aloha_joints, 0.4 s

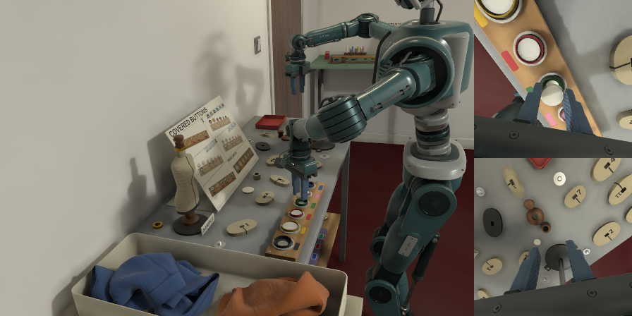R joints 105 56 -110 90 -81 82 -117, 498 -330 214, 0 0 -100, -50 -86 0, 38. L joints 79 67 -109 123 -110 69 -70, 336 276 58, -1 1 -100, 76 -65 -1, 31. Torso joints 481. Base. Camera 66 1317 661, 38 -83 -40, -92 -38 -8
[1.374, 1.165, -1.897, 2.141, -1.924, 1.205, -1.225, 0.28, 1.837, 0.972, -1.926, 1.576, -1.421, 1.433, -2.046, 0.34, 0.481, 0.000, 0.000, 0.000]

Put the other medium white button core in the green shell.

[1.333, 1.141, -1.910, 2.105, -1.960, 1.165, -1.217, 0.38, 1.836, 0.969, -1.926, 1.574, -1.421, 1.433, -2.046, 0.34, 0.481, 0.000, 0.000, 0.000]
